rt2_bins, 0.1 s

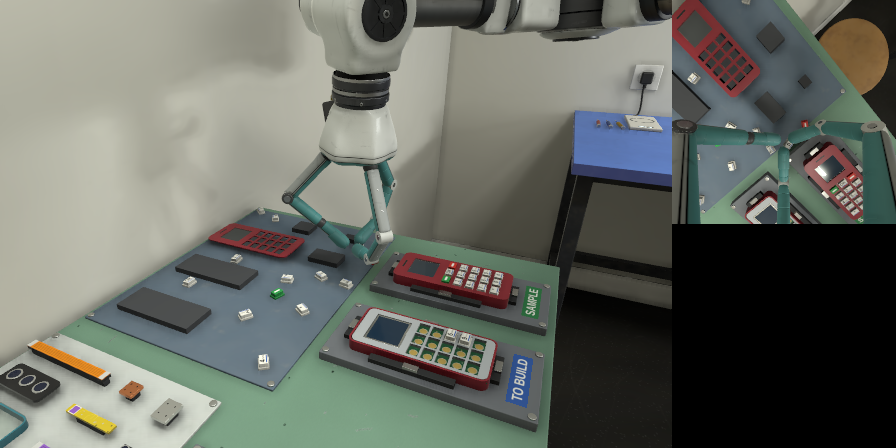R 490 74 817, 8 -4 -100, -73 -68 -4, 12, tips 0 -11 167, 12 6 168, -11 6 168. Base. Camera 116 402 1105, 70 -57 -43, -63 -78 -1

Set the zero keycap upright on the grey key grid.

0 108 131 129 127 125 120 241 128 128 128 128 128 128 128 128 128 128 128 128
